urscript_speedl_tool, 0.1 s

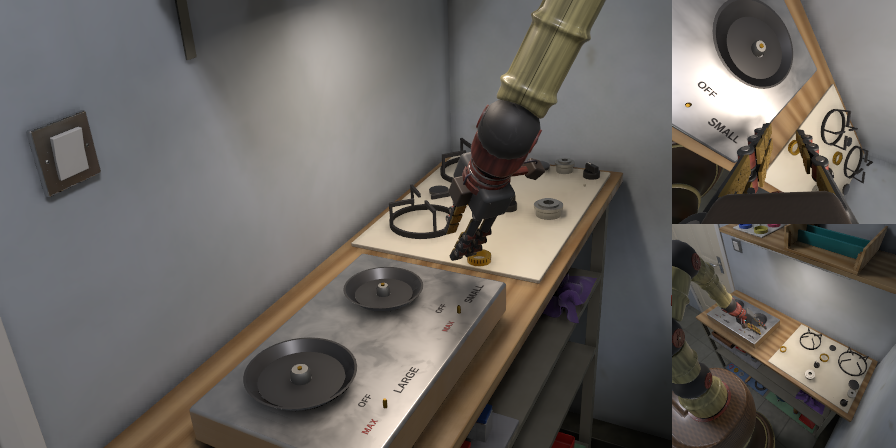R 153 558 1071, -18 84 52, -28 -55 79, 38. Base. Camera 699, -4 43 90, 100 10 0

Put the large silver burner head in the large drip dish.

speedl(in_tool([-0.184, 0.113, 0.086, 0.35, -0.13, 0.26]), a=5)
rq_move(112)
set_base([0.000, 0.000, 0.00])
